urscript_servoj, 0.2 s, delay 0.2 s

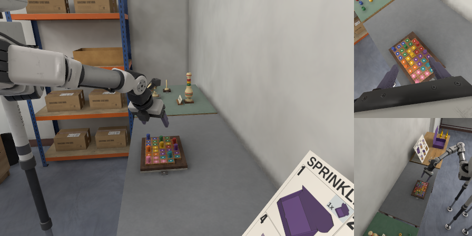R joints 80 108 -97 133 -72 36 -16, 645 28 169, 30 52 -80, 87 -49 0, 80. Torso joints 643. Base. Camera 593 -802 507, 15 92 -36, 99 -16 -1
servoj([1.4037, 1.8850, -1.7001, 2.3282, -1.2479, 0.6310, -0.2829])
rq_move(69)
set_torso([0.643])
set_base([0.000, 0.000, 0.0000])

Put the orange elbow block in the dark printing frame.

halt
